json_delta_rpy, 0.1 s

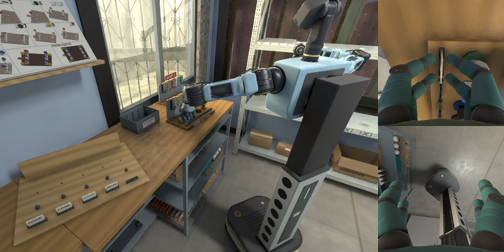R 347 -301 271, 0 0 -100, -68 -73 0, 112, tips 19 -66 131, 19 66 131, -19 66 131, -19 -66 131. L 493 384 59, 0 0 -100, 86 51 0, 15, tips 19 16 131, 19 -15 131, -19 -15 131, -19 15 131. Base. Camera -505 809 676, 79 -34 -52, -39 -92 0

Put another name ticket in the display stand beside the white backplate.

{"left": {"position": {"x": 0.1, "y": 0.6, "z": 10.2}}}
